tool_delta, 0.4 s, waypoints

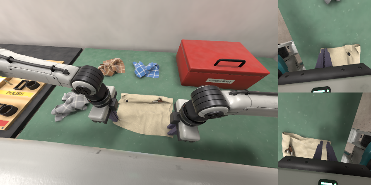R 142 454 117, -7 100 1, -11 0 -99, 17. L -114 446 168, 7 100 -2, 15 1 99, 2. Base. Head 6 54. Camera 1269, 0 81 58, 100 0 0

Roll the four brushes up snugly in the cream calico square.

R500497501500500500492 L500500500500500500503 B500500500
